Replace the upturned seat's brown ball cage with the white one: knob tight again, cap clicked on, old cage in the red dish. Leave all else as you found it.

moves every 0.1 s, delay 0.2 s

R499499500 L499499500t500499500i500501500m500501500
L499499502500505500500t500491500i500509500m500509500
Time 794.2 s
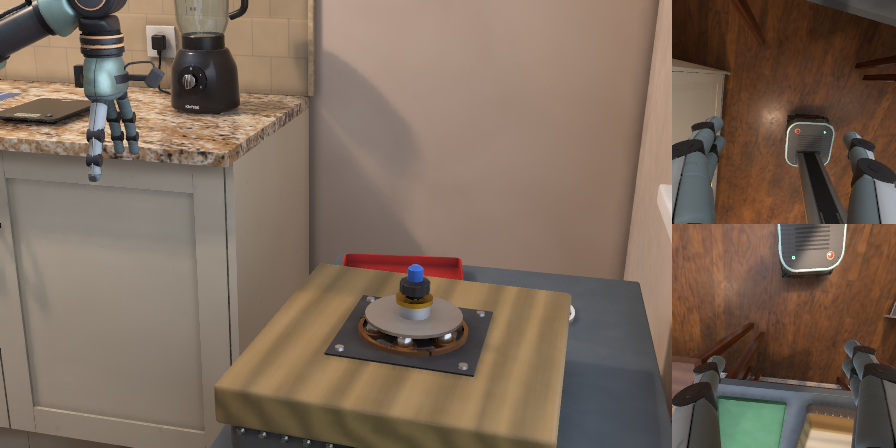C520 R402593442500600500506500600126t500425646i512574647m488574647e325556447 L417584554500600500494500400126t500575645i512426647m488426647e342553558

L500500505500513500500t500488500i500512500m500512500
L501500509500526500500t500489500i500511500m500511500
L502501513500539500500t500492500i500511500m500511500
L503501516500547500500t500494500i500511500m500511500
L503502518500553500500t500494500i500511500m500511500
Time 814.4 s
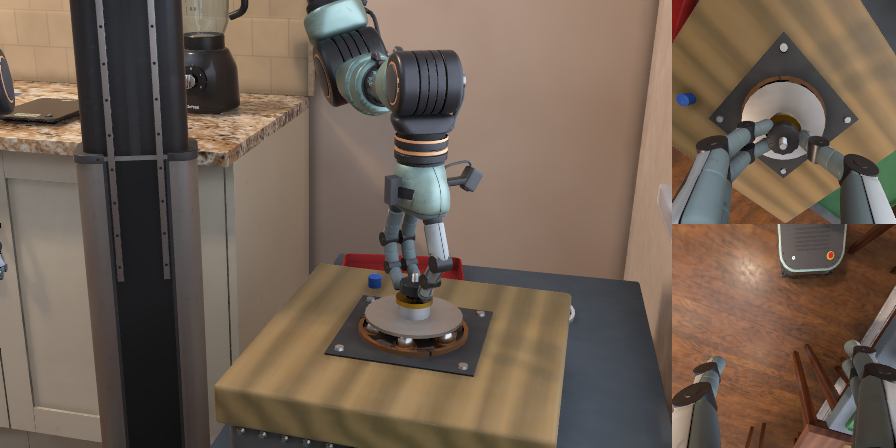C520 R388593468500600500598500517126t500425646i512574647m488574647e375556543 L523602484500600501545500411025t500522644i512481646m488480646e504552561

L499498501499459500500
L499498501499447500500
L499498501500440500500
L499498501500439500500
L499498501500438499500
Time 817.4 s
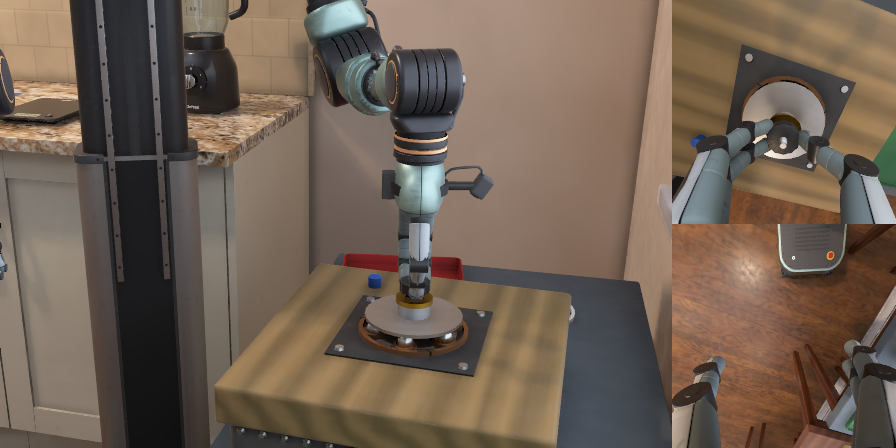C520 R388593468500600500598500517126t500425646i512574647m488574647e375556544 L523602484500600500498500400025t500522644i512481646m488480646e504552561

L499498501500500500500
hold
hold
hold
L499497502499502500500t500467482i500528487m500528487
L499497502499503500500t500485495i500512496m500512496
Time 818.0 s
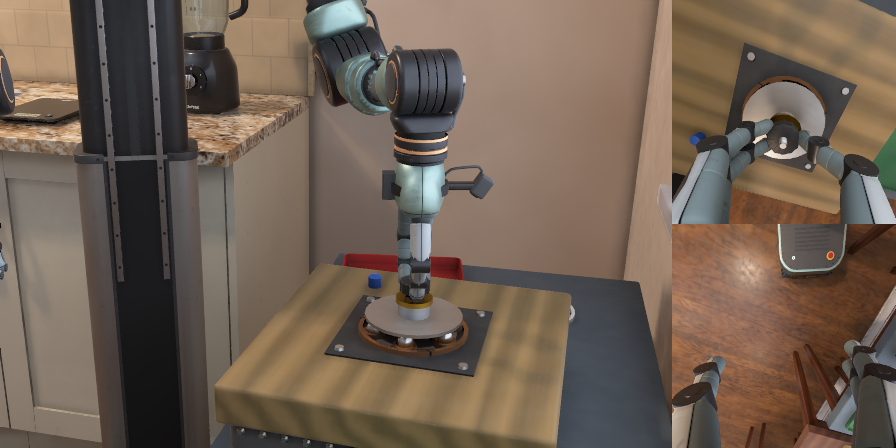C520 R388593468500600500598500517126t500425646i512574647m488574647e375556544 L523602484500600501499501400025t500522644i512481646m488480646e504551561

L499497502500507500500t500501500i500499500m500499500
L499497502500514500500t500502500i500498500m500498500
L499497501500532500500t500502500i500497500m500497500
L499498501500549500500t500502500i500497500m500497500
L499499501500558500500
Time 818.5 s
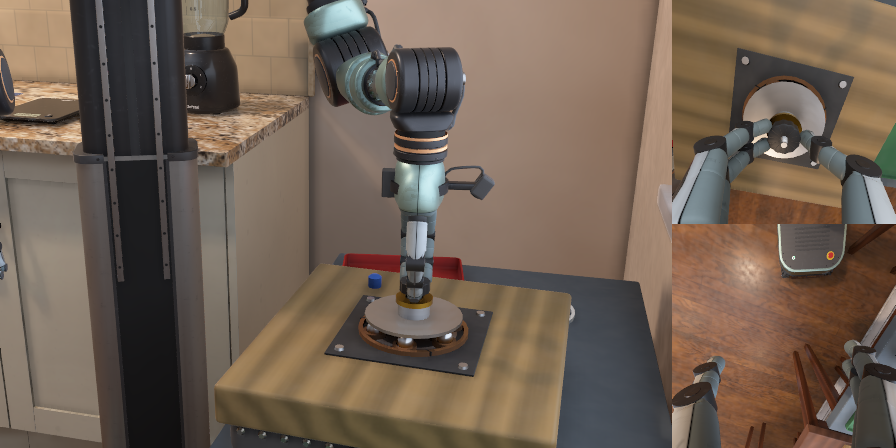C520 R388593468500600500598500517126t500425646i512574647m488574647e375556544 L523602484500600500484500401031t500526645i512478647m488478646e504552561

L499500501500558500500
L499499501500559500500i500497500m500498500
L499499501500559500500m500498500
L499499501500559500500
L499499501500559500500t500501500m500499500
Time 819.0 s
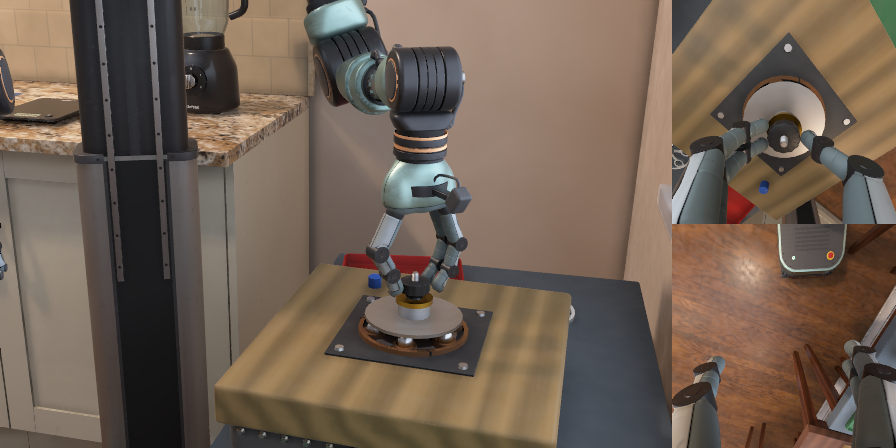C520 R388593468500600500598500517126t500425646i512574647m488574647e375556544 L523602484500600500408500462035t500527645i512475647m488475646e504552561

L500499501500560500500
L500499501500559500500
L500499501500559500500
L499499501500559500500
L499499501500560500500
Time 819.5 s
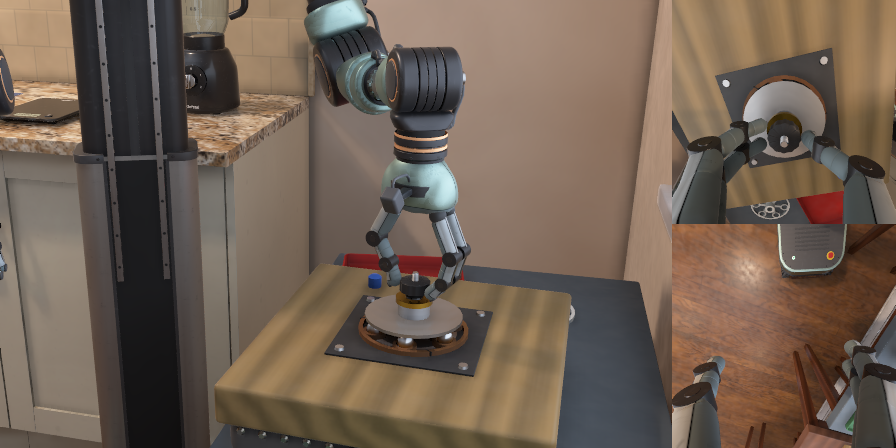C520 R388593468500600500598500517126t500425646i512574647m488574647e375556543 L523602484500600500421500561037t500528645i512473647m488474647e504552562

L499499501500560500500
L499499501500559500500
L499499501500558500500
L499499501500559500500
L500499501500560500500
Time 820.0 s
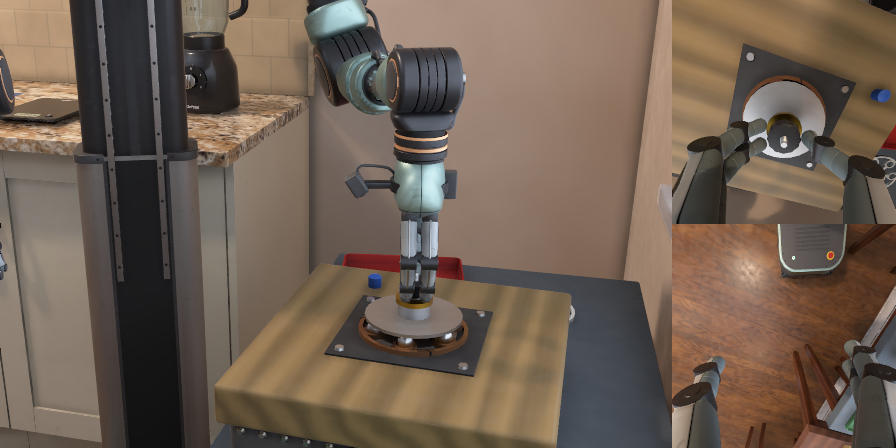C520 R388593468500600500598500517126t500425646i512574647m488574647e375556543 L523602484500600500513500599037t500528645i512473647m488474647e504552562

L500499501500559500500
L499499501500559500500
L499499501500559500500
L499499501500560500500
L499499501500559500500
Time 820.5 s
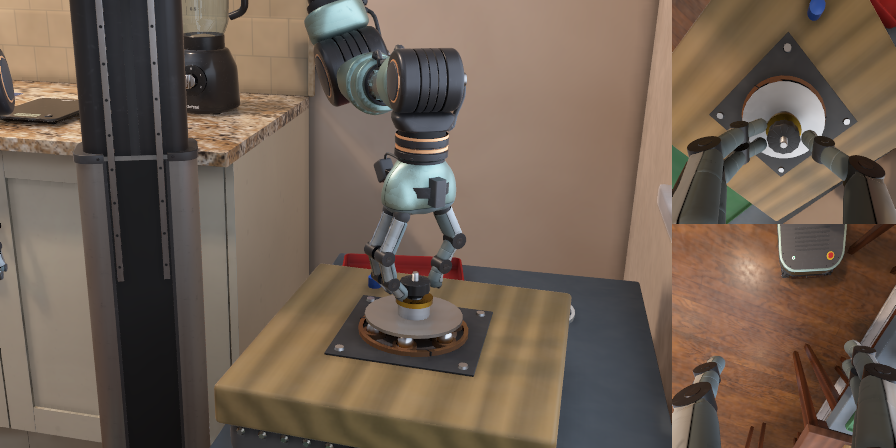C520 R388593468500600500598500517126t500425646i512574647m488574647e375556543 L523602484500600500593500537037t500528645i512473647m488474647e505551561

L499499501500560500500
L499499501500560500500
L499498501500559500500
L499498501500559500500
L500499500499543500500
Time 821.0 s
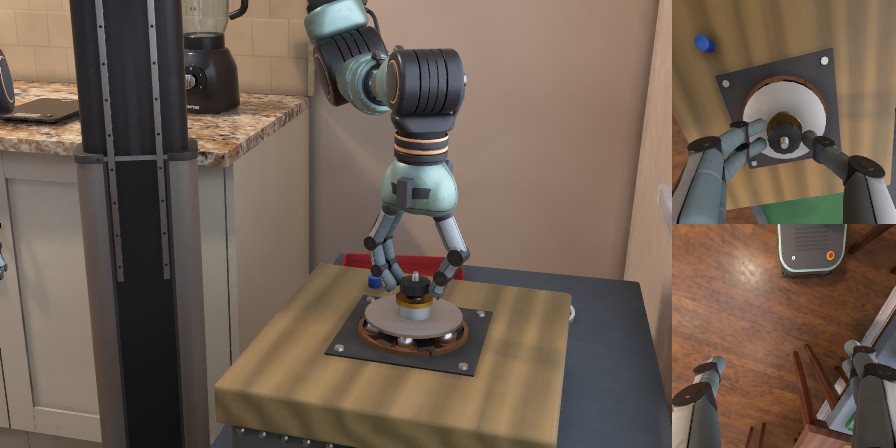C520 R388593468500600500598500517126t500425646i512574647m488574647e375556543 L523602484500600501579501439037t500528645i512473647m488473647e504551561

L500499501499520500500
hold
L499499501
Lt500499500i500502500m500502500
Lt500496500i500505500m500505500
L499498501500498499500i500505500
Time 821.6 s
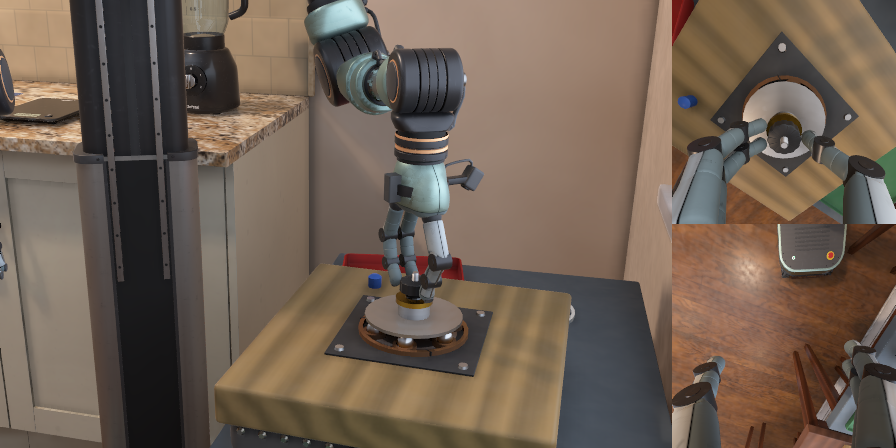C520 R388593468500600500598500517126t500425646i512574647m488574647e375556543 L523602484500600500541500409037t500528645i512473647m488474647e504552562

L499498501500497499500t500496500i500505500m500505500
L499499501500497500500t500499500i500501500m500501500
L500499501500494500500t500491497i500507498m500506498
L500499501500489500500t500483494i500512496m500512496
L499499501500474500500t500479492i500515494m500515494
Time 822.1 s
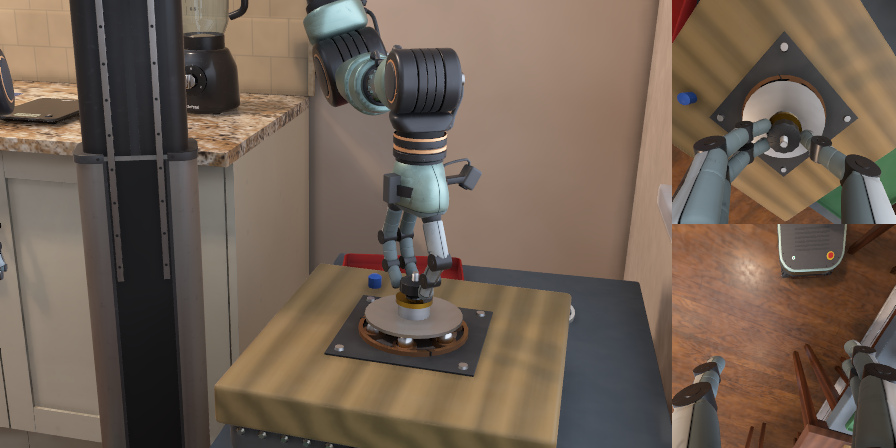C520 R388593468500600500598500517126t500425646i512574647m488574647e375556543 L523602484500600500544500410030t500525645i512478647m488478647e504552561

L499498501500456500500t500481493m500514495
L499498501500445500500t500480492i500516495m500515495
L499498501500441500500i500515495
L499498501500442500500
L499498501500441500500
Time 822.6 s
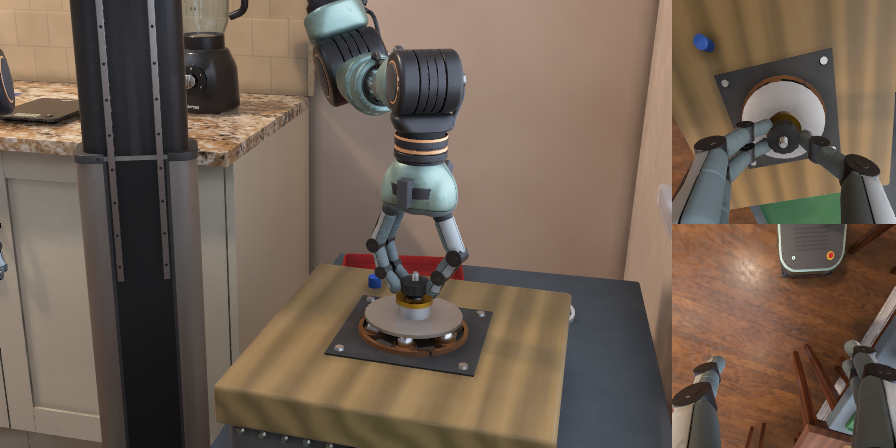C520 R388593468500600500598500517126t500425646i512574647m488574647e375556544 L523602484500600501590500456026t500523645i512480646m488480646e504552561

L499498501500440500500
L499498501500441500500
L499497501500441500500
L499497501500441500500
L499498501500442499500
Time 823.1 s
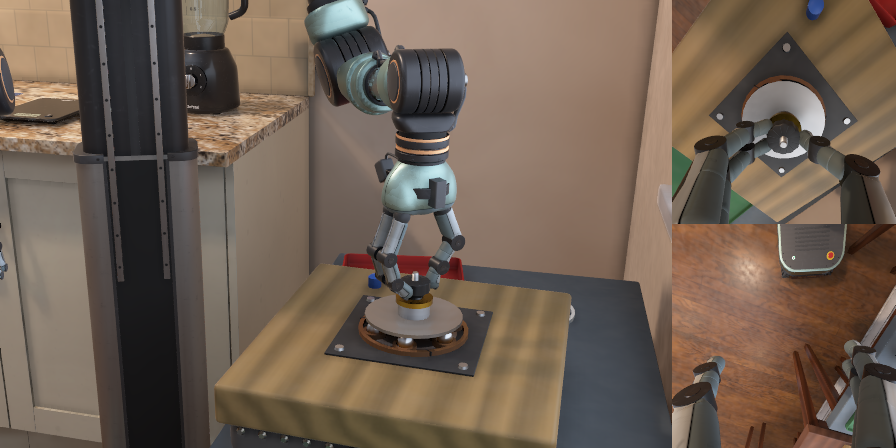C520 R388593468500600500598500517126t500425646i512574647m488574647e375556544 L523602484499600501583500556026t500523645i512480646m488480646e504551561

L499497501500440499500
L499497501499440500500
L499497501499440500500
L499497501500440500500
L499497501500441500500
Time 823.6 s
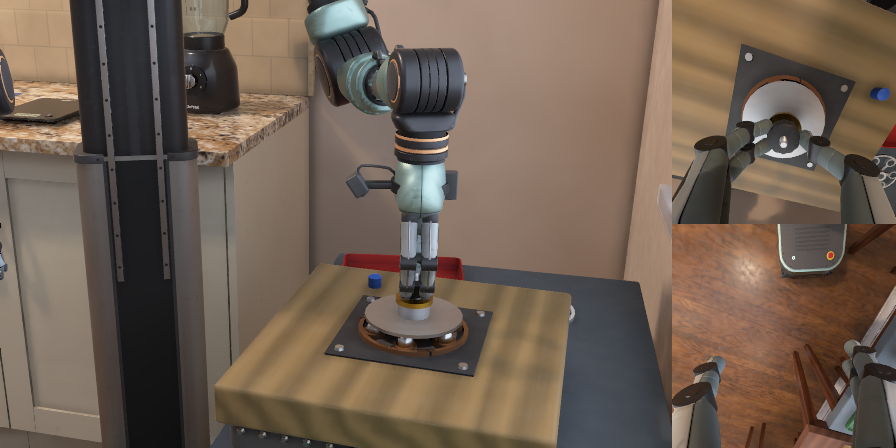C520 R388593468500600500598500517126t500425646i512574647m488574647e375556544 L523602484499600500494500600026t500523645i512480646m488480646e505552562

L499497501500442500500
L499497501500440500500
L499497501500440500500
L499497501500441499500
L499497501500441499500
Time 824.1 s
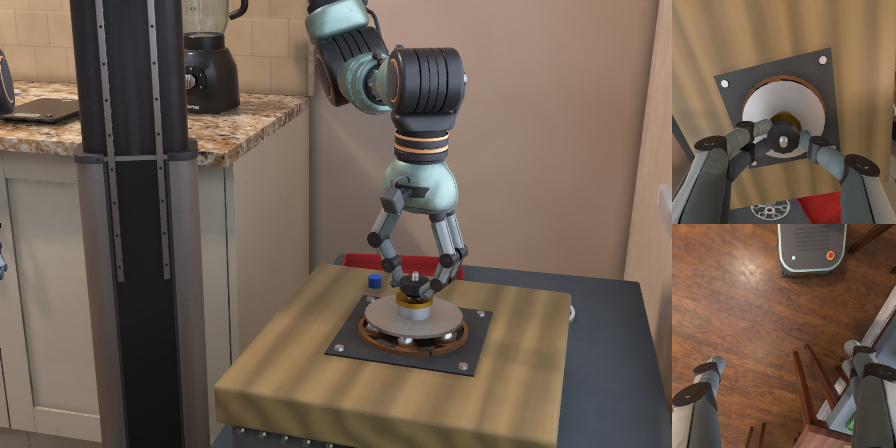C520 R388593468500600500598500517126t500425646i512574647m488574647e375556544 L523602484499600500410500544026t500523645i512480646m488480646e505552562

L499497501500442500500
L500497501500440500500
L500497501500441500500
L500497501500441499500
L500497501500441499500
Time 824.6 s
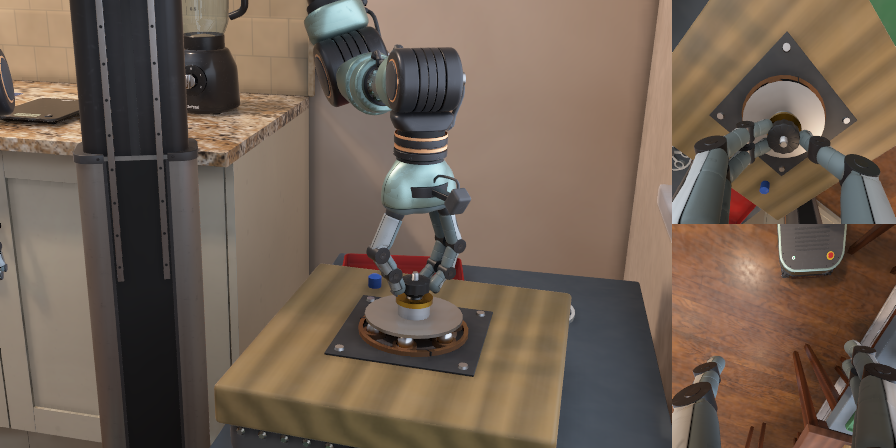C520 R388593468500600500598500517126t500425646i512574647m488574647e375556544 L523602484500600500417500445026t500523645i512480646m488480646e504552562

L499497501500440500500
L499497501499451500500
L499497501499473500500
hold
hold
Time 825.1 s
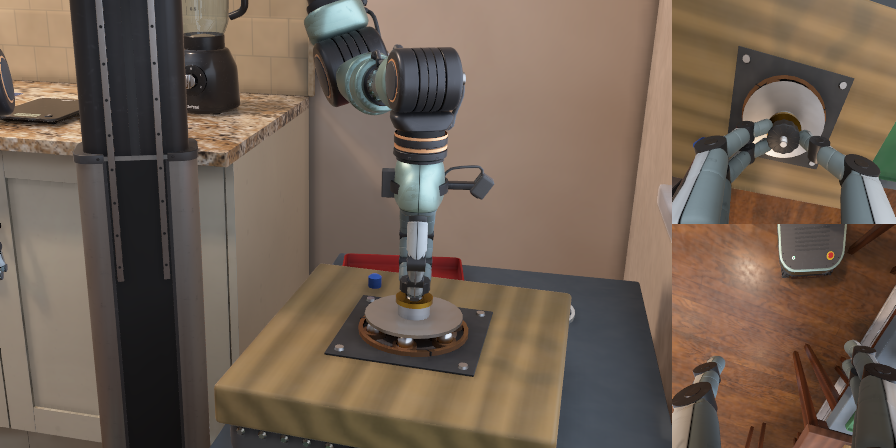C520 R388593468500600500598500517126t500425646i512574647m488574647e375556544 L523602484500600500496500400026t500523645i512480646m488480646e504552561

L499497501500501500500t500483494i500512496m500512496
L499497501500503500500t500494498i500505499m500505499
L499497502500507500500t500501500i500499500m500499500
L499497502500514500500t500502500i500498500m500498500
L500497501500532500500t500503500i500497500m500497500
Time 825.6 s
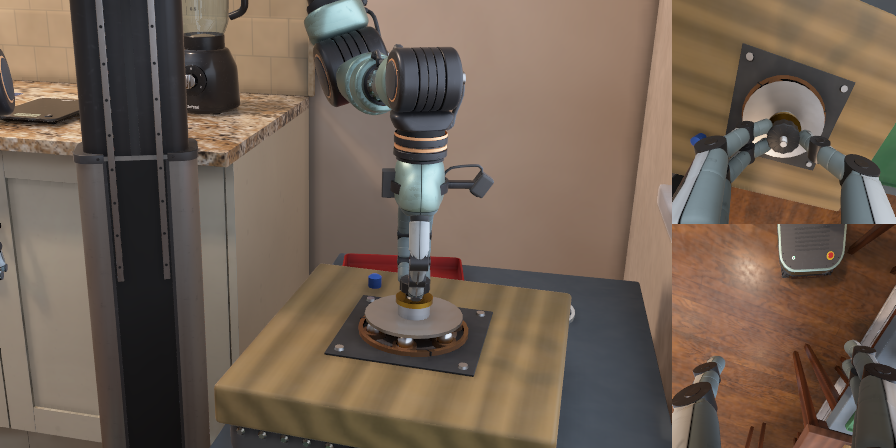C520 R388593468500600500598500517126t500425646i512574647m488574647e375556544 L523602484500600500496500400028t500524645i512479647m488479646e504552562

L499498501500549500500
L499500501500557500500m500498500
L499500501500559500500i500497500m500497500
L499500501500559500500
L499499501500559500500
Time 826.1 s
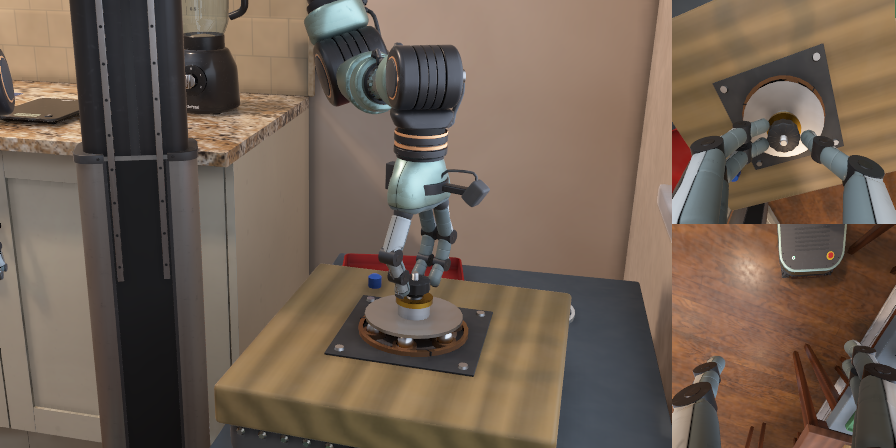C520 R388593468500600500598500517126t500425646i512574647m488574647e375556544 L523601484500600500431500428034t500527645i512476647m488476646e504551561

L499499502500560500500m500499500
L499499502500558500500t500501500
L500499501500559500500
L500499501500560500500
L499499501500559500500
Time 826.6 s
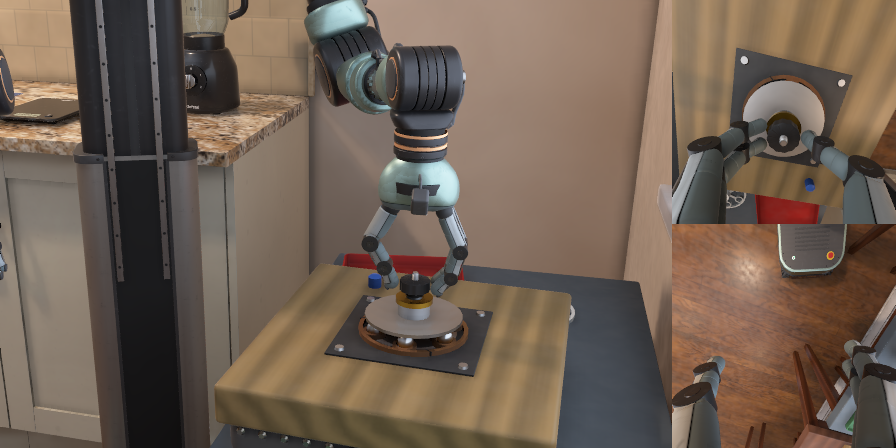C520 R388593468500600500598500517126t500425646i512574647m488574647e375556543 L523601484500600500403500524037t500528645i512473647m488474647e504552562

L499499501500560500500
L499499501500559500500
L500499501500559500500
L500499501500560500500
L499499501500560500500
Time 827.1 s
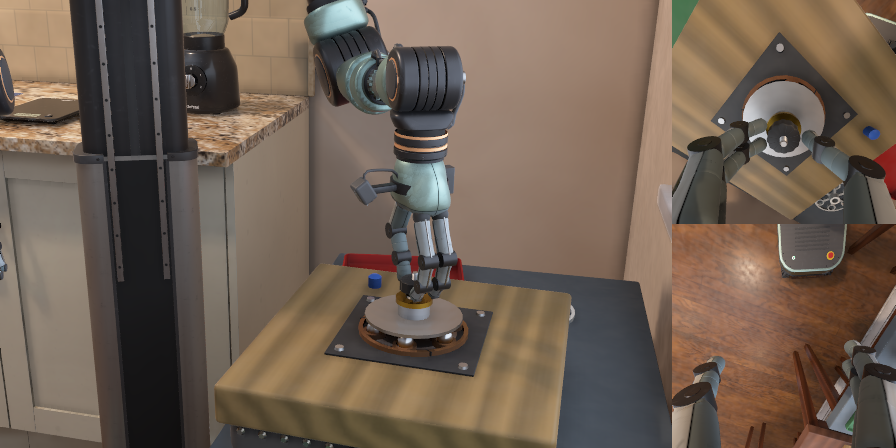C520 R388593468500600500598500517126t500425646i512574647m488574647e375556543 L523602484500600500471500596038t500528645i512473647m488473647e504552561

L499499501500561500500
L499499501500559500500
L499499501500559500500
L499499501500559500500
L499499501500559500500
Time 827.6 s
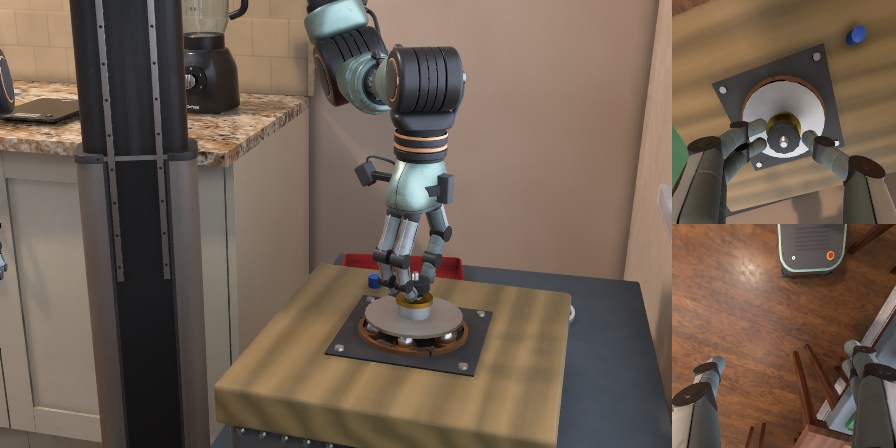C520 R388593468500600500598500517126t500425646i512574647m488574647e375556543 L523602484500600500569500572038t500528645i512473647m488473647e504552561

L500499501500559500500
L500499501500559500500
L499499500500559500500
L499499500500559500500
L499499501500561500500
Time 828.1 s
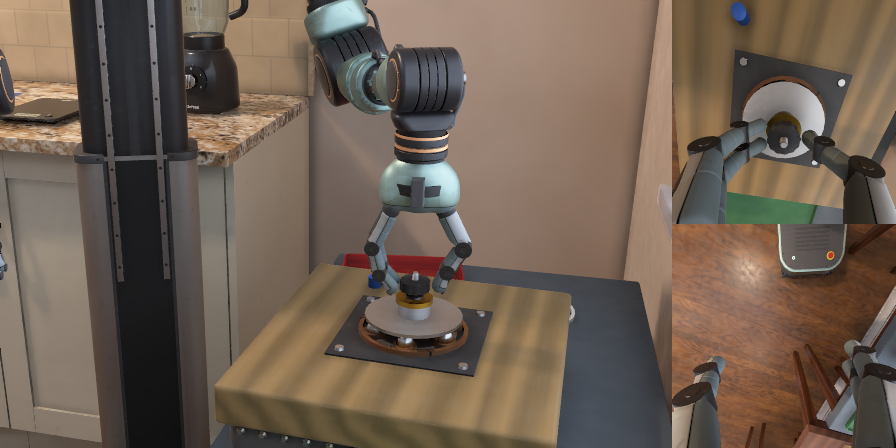C520 R388593468500600500598500517126t500425646i512574647m488574647e375556543 L523602484500600500597500476038t500528645i512473647m488473647e504552561

L500499501500559500500
L499499501500543500500
L499498501500520500500
hold
hold
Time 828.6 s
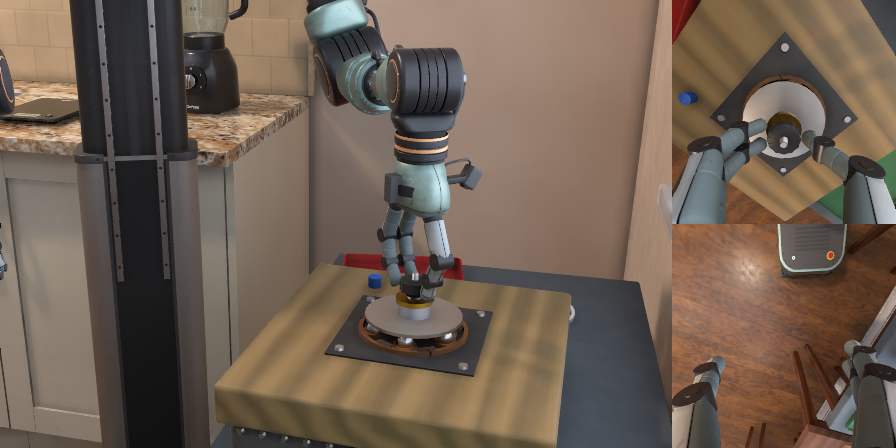C520 R388593468500600500598500517126t500425646i512574647m488574647e375556543 L523602484500600501541501409038t500528645i512473647m488473647e504551561

Lt500499500i500502500m500502500
L500499501500498500500t500496500i500505500m500505500
L500499501500497500500i500505500
L499499501500496500500t500496500i500505500m500505500
L499499501500492500500t500499500i500501500m500501500
L499499501500485499500t500491497i500506498m500506498
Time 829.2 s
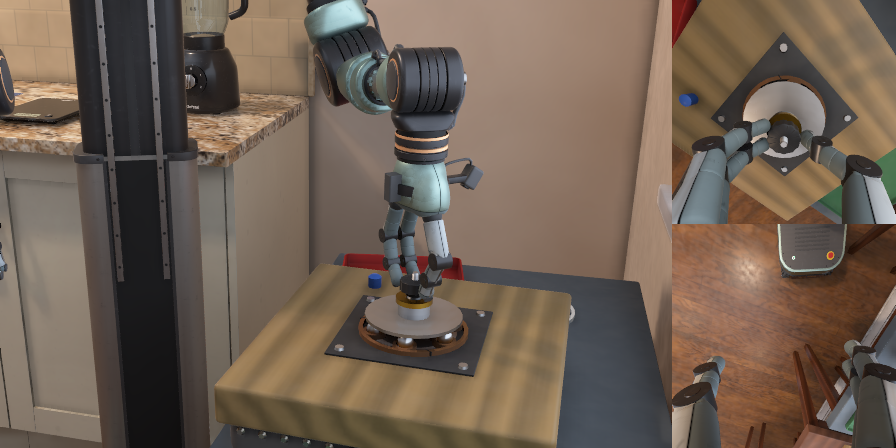C520 R388593468500600500598500517126t500425646i512574647m488574647e375556543 L523602484500600501543501410031t500525645i512478647m488477647e504551561

L499499501500469499500t500483494i500512496m500512496
L499499501499452500500t500480492i500515494m500515494
L499498501499442500500i500514495m500514495
L499498501500442500500t500480492i500515495m500515495
L499498501500441500500
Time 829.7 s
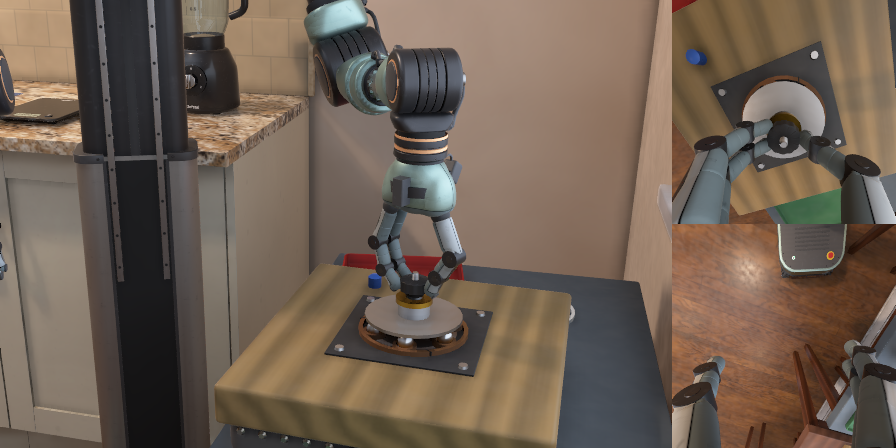C520 R388593468500600500598500517126t500425646i512574647m488574647e375556544 L523602484500600500583500444026t500523644i512480646m488480646e504552561

L499497501500440500500
L499497501500442500500
L499497501500441500500
L499497501500440500500
L499497501500441500500
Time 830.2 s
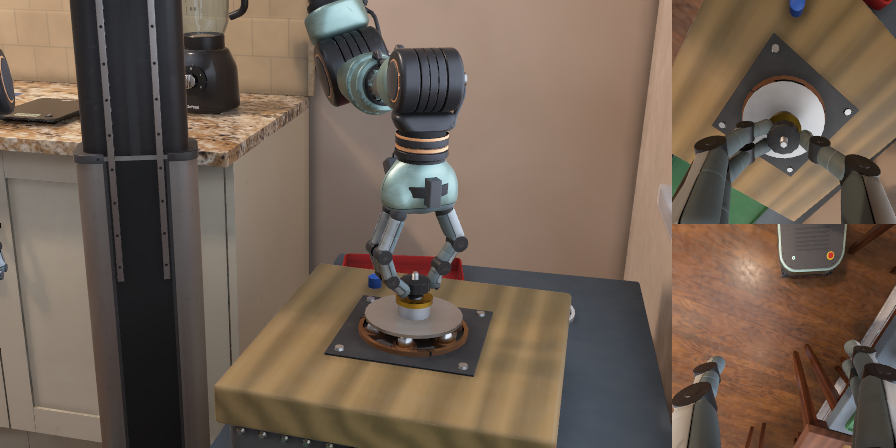C520 R388593468500600500598500517126t500425646i512574647m488574647e375556544 L523602484499600501590500543026t500523644i512480646m488480646e504551561

L499497501500441499500
L499497501500441499500
L499497501499440500500
L499497501499441500500
L499497501500442500500
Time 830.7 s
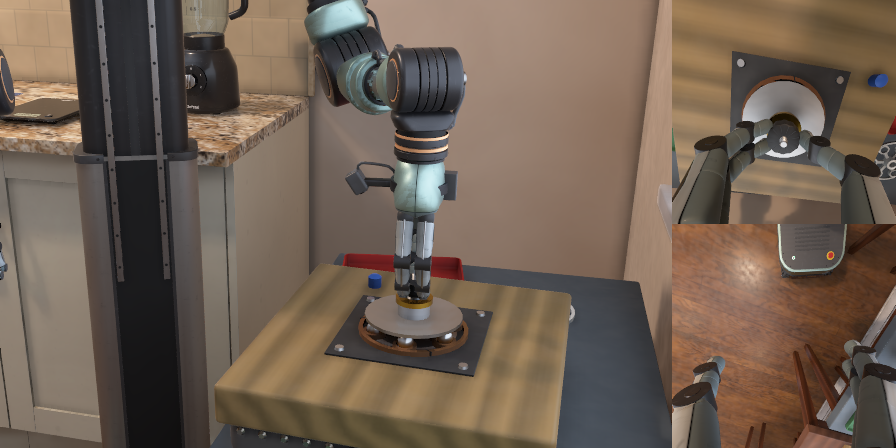C520 R388593468500600500598500517126t500425646i512574647m488574647e375556544 L523602484500600500507500600026t500523644i512480646m488480646e504552561

L499497501500441500500
L499497501500441500500
L500497501500440500500
L500497501500440500500
L500497501500440500500
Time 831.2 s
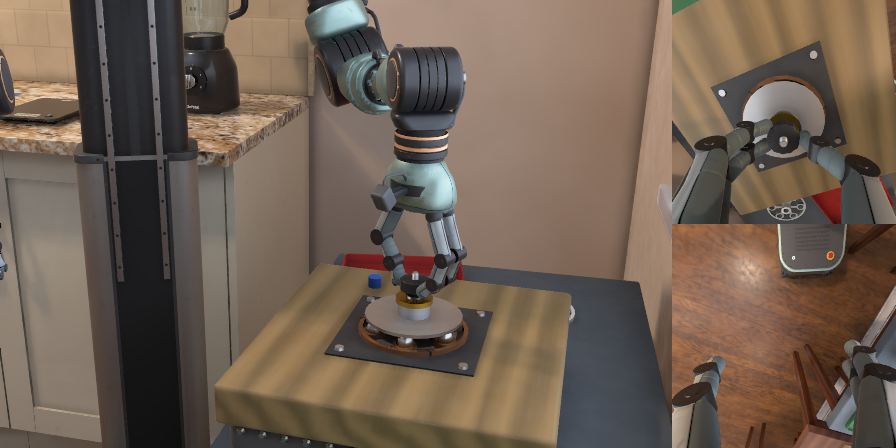C520 R388593468500600500598500517126t500425646i512574647m488574647e375556544 L523602484500600500418500558026t500523644i512480646m488480646e505552562

L500497501500441500500
L500497501500441500500
L500497501500441500500
L499497501500441499500
L499496501500440499500
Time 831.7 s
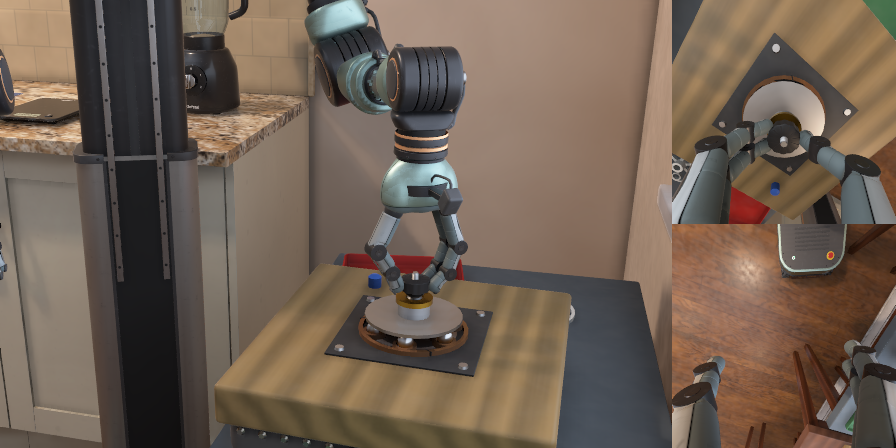C520 R388593468500600500598500517126t500425646i512574647m488574647e375556544 L523602484500600500409500458026t500523644i512480646m488480646e505552562

L500496501500441500500
L500496501500441500500
L500496502500457500500
L499497502500480500500
L499497502500495500500
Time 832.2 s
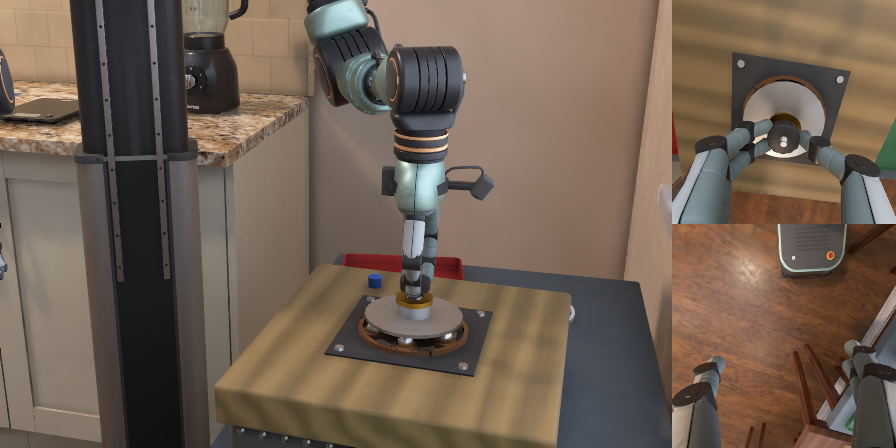C520 R388593468500600500598500517126t500425646i512574647m488574647e375556544 L523601484500600501490501401026t500523644i512480646m488480646e504552561

hold
Lt500482493i500514495m500513495
L499497501499501500500t500492497i500506498m500506498
L499497501499502500500t500501500i500499500m500499500
L499497502500506500500t500502500i500498500m500498500
L499497501500511500500t500502500i500497500m500497500
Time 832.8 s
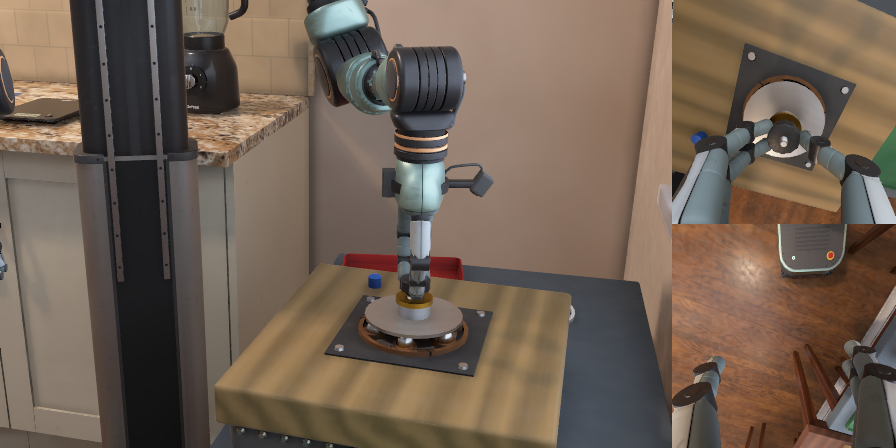C520 R388593468500600500598500517126t500425646i512574647m488574647e375556544 L523602484500600500498500400027t500523644i512480646m488480646e504552561

L499498501500526500500t500502500
L499499501500544500500
L500500501500556500500
L500500501500558500500t500499500i500497500m500498500
L499499501500559500500t500500501m500497500
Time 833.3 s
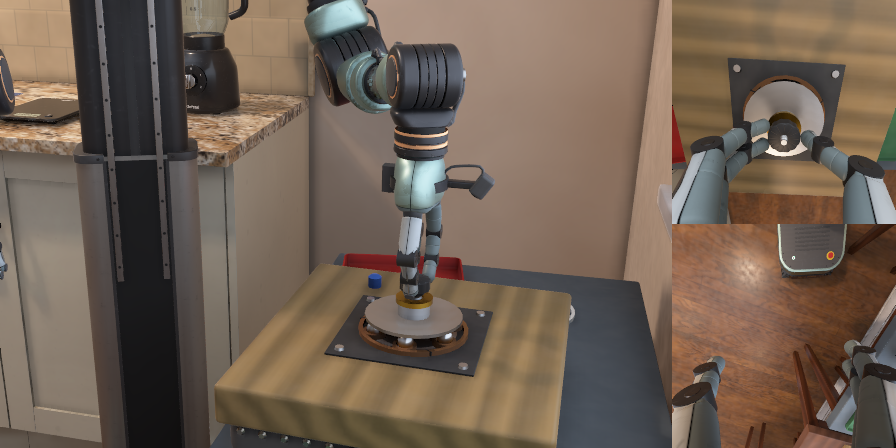C520 R388593468500600500598500517126t500425646i512574647m488574647e375556544 L523601484500600500462500407034t500527645i512476646m488476646e505551561

L499499501500559500500
L499499501500560500500
L499499501500560500500
L499499501500560500500
L499499501500559500500t500501499
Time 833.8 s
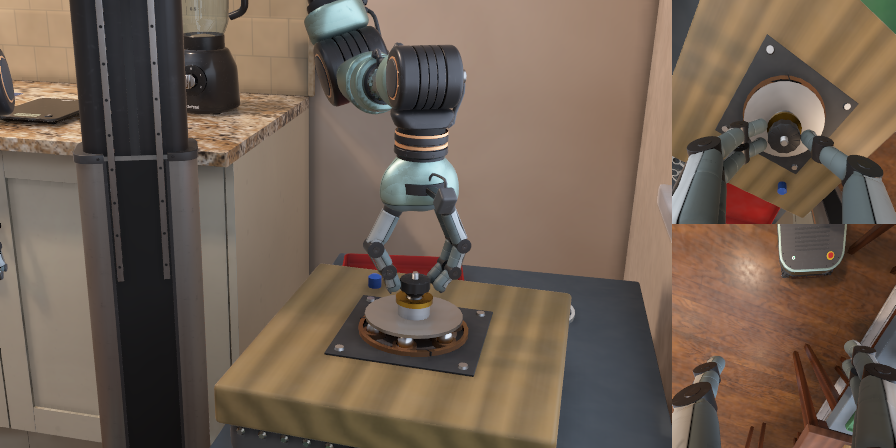C520 R388593468500600500598500517126t500425646i512574647m488574647e375556544 L523601484500600500401500485037t500527646i512474646m488474646e505551561

L500499502500558500500
L500499502500560500500t500501500
L499499501500560500500
L499499501500561500500
L499499501500559500500
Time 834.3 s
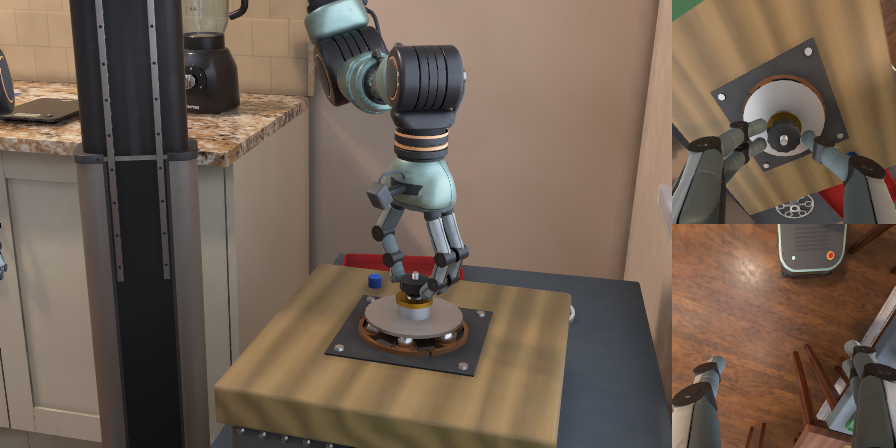C520 R388593468500600500598500517126t500425646i512574647m488574647e375556543 L523601484500600500438500578038t500528645i512474646m488473646e505551562

L500499501500559500500
L499499501500560500500
L499499501500560500500
L499499501500560500500
L499499501500559500500
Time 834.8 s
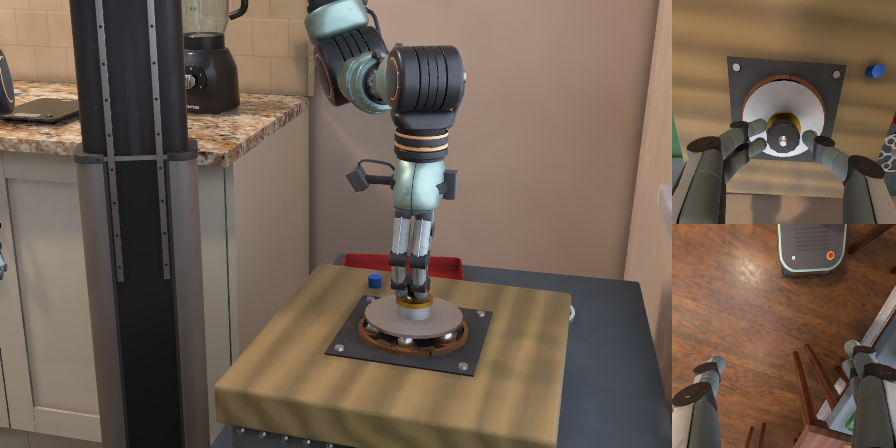C520 R388593468500600500598500517126t500425646i512574647m488574647e375556543 L523601484500600500537500593038t500529645i512474646m488473646e505552562

L500499500500560500500
L500499500500560500500
L499499501500560500500
L499499501500560500500
L499499501500560500500
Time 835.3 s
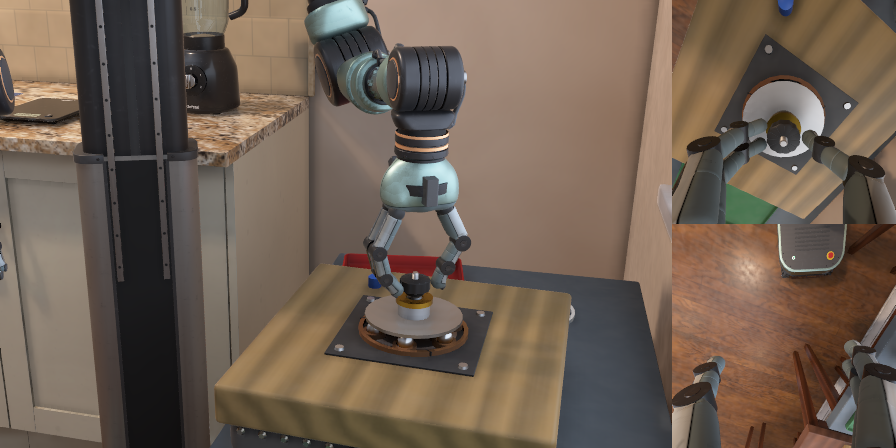C520 R388593468500600500598500517126t500425646i512574647m488574647e375556543 L523601484500600500599500514038t500529645i512474646m488473646e505551561

L499498501500560500500
L499498501500560500500
L499499501500549500500
L499499501500527500500
hold
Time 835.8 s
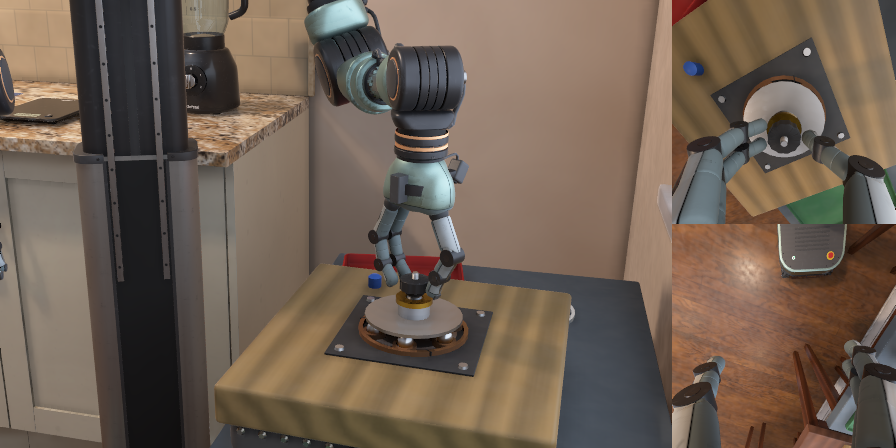C520 R388593468500600500598500517126t500425646i512574647m488574647e375556543 L523601484500600500560501420038t500529645i512474646m488473646e505551561

L500499501
hold
Lt500495500i500504500m500504500
L499499501500498499500
L499499501500497499500t500495500i500504500m500504500
L499499501500497500500t500500499i500504500m500504500
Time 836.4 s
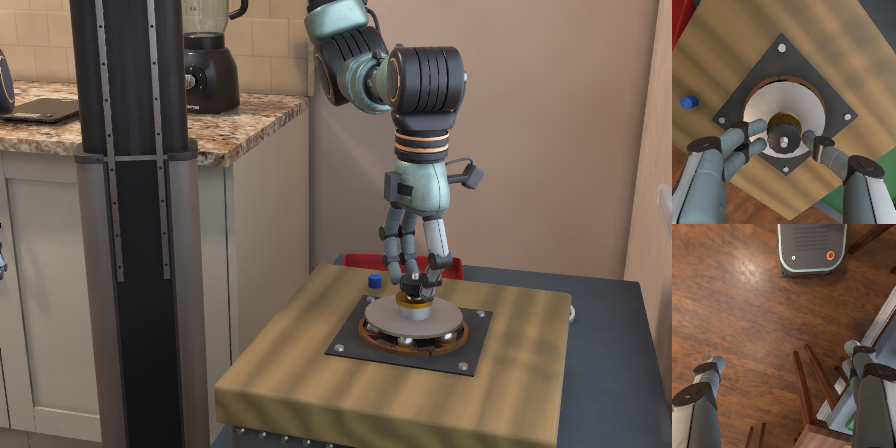C520 R388593468500600500598500517126t500425646i512574647m488574647e375556543 L523602484500600501540501408036t500527646i512474646m488474646e505551561

L499498501500495500500t500499499i500501500m500501500
L499498502500491500500t500491498i500504499m500504499
L499498501499480500500t500483495i500510497m500510497
L500499501499461500500t500477492i500515495m500515495
L499499502500447500500
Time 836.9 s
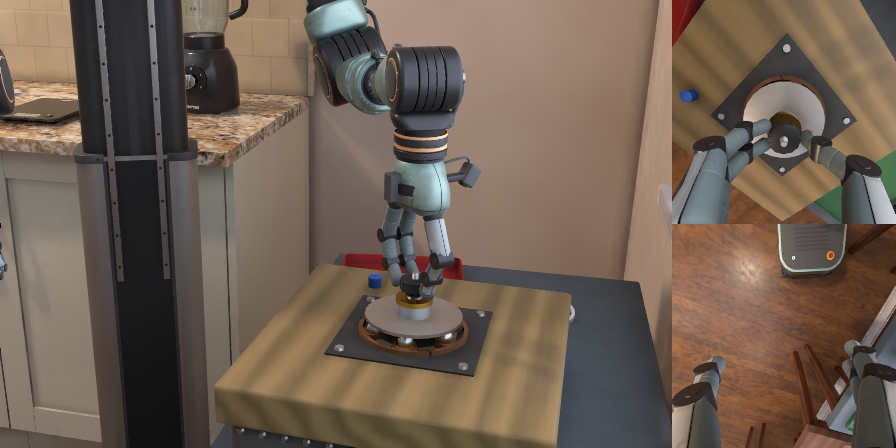C520 R388593468500600500598500517126t500425646i512574647m488574647e375556544 L523601484500600501548500412029t500525645i512478646m488478646e504551561

L499498502500442500500i500516495m500516495
L499498502500440500500
L499498502500440500500
L499498501500441500500
L499498501500440500500
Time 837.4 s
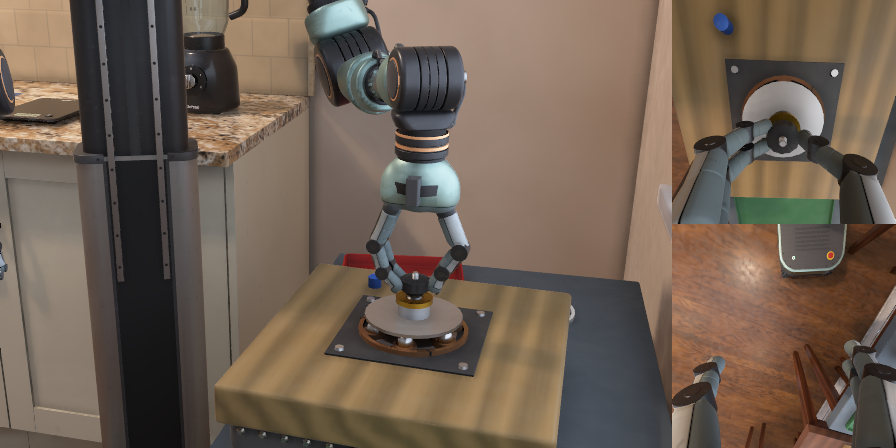C520 R388593468500600500598500517126t500425646i512574647m488574647e375556544 L523601484500600500598500480026t500522645i512479646m488479646e505551561

L498498501500441500500
L499498501500440500500
L499498501500440500500
L499498501500441500500
L499498500500440499500
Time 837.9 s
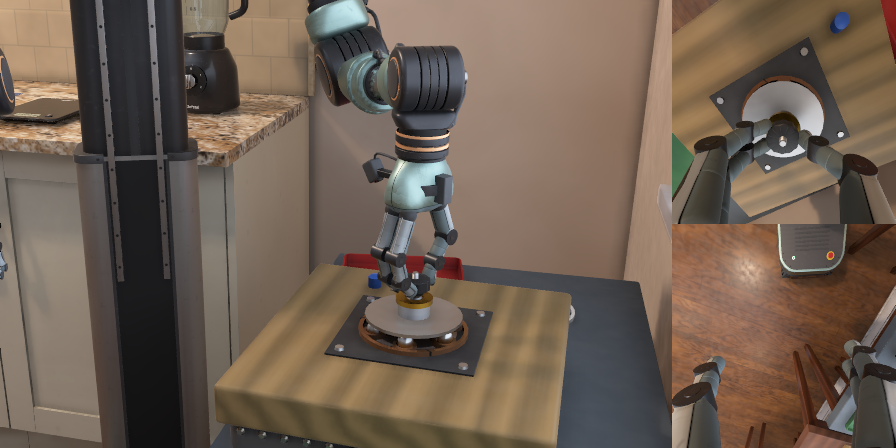C520 R388593468500600500598500517126t500425646i512574647m488574647e375556544 L523601484499600500567500574026t500522645i512479646m488479646e505551561

L499498500500440499500
L499498500499440500500
L500498501499441500500
L500498501500441500500
L500498500500440500500
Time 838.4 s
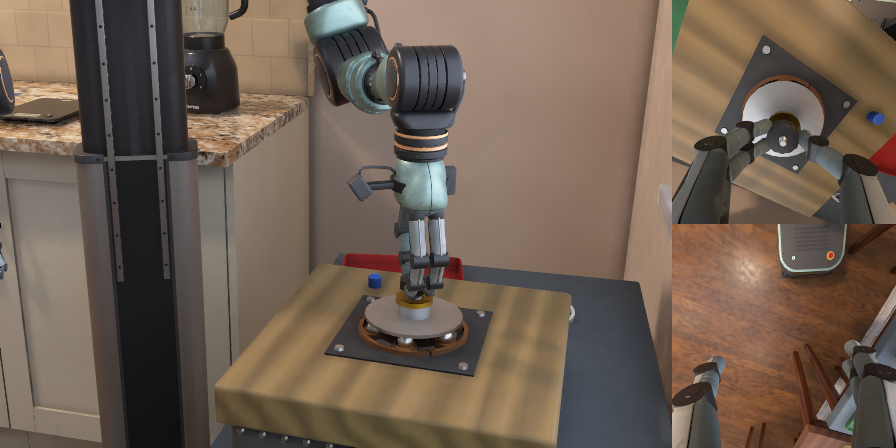C520 R388593468500600500598500517126t500425646i512574647m488574647e375556544 L523601484500600500468500595026t500522645i512479646m488479646e505552562

L500498501500442500500
L500497501500441500500
L500497501500440500500
L500497501500441500500
L500497501500440499500
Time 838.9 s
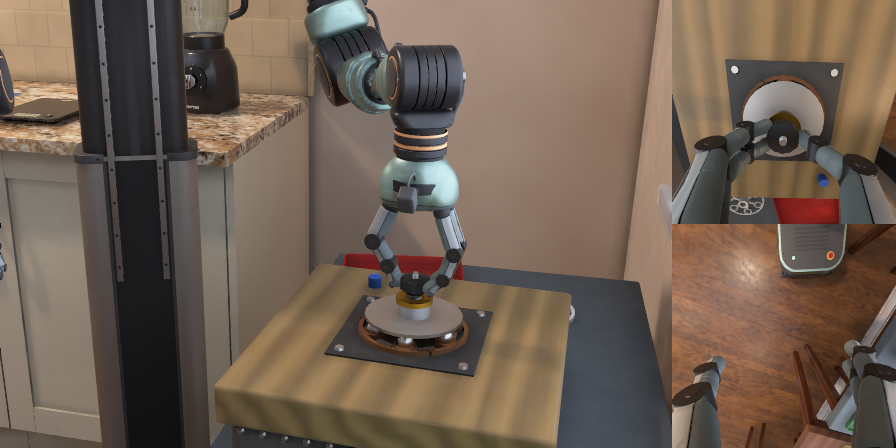C520 R388593468500600500598500517126t500425646i512574647m488574647e375556543 L523601484500600500402500520026t500522645i512479646m488479646e505552562

L500497501500441499500
L500497502500440500500
L500497502500440500500
L500497502500441500500
L500497502500446500500
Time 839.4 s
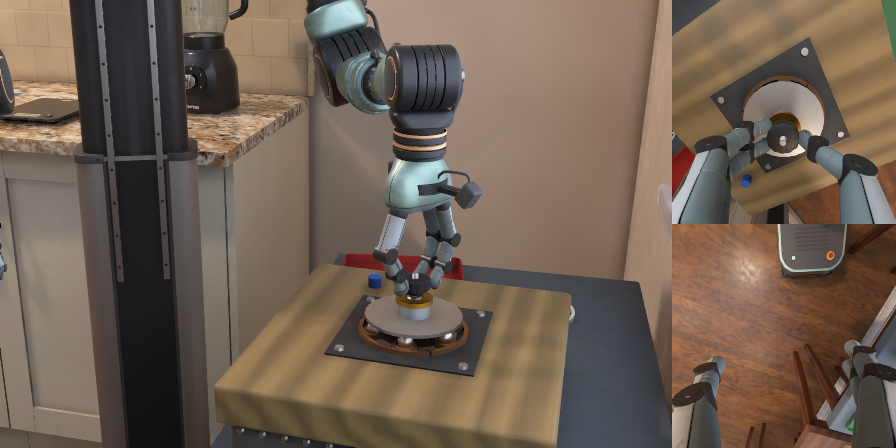C520 R388593468500600500598500517126t500425646i512574647m488574647e375556544 L523601484500600500433500425026t500522645i512480646m488479646e504552562

L500497502500467500500
L500497502500486500500
hold
hold
L499499501500500500500
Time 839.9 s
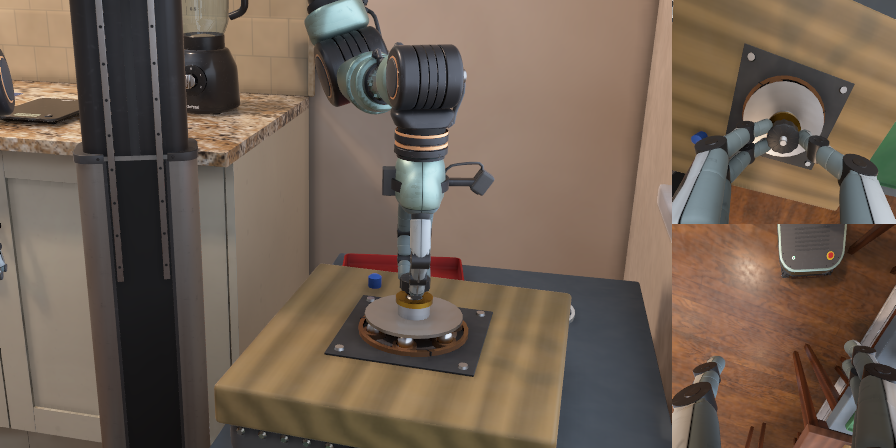C520 R388593468500600500598500517126t500425646i512574647m488574647e375556544 L523601484500600500499500400026t500523645i512480646m488479646e505551561

hold
L499498502
hold
L499499501
hold
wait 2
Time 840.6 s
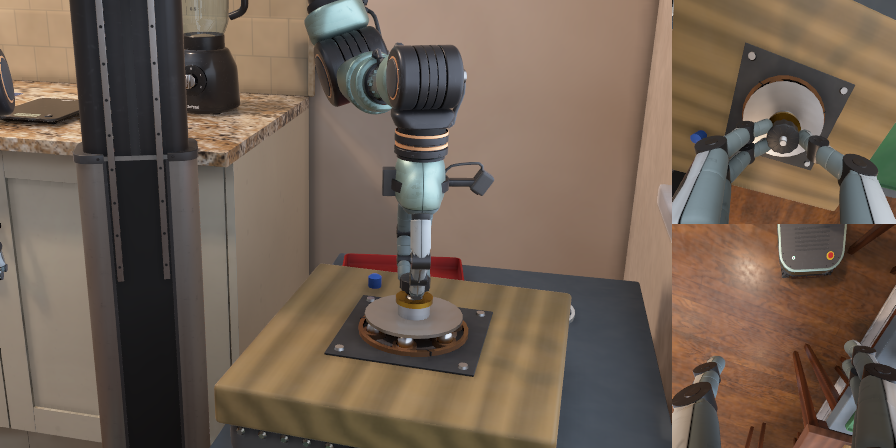C520 R388593468500600500598500517126t500425646i512574647m488574647e375556544 L523601484500600500500500400026t500522645i512480646m488479646e505551561

L500498502500501500500t500481493i500514495m500514495
L500497502500504500500t500491497i500507498m500506498
L500497502500508499500t500501500i500499500m500499500
L499497502500514499500t500502500i500498500m500498500
L499498502500531500500t500502500i500497500m500497500
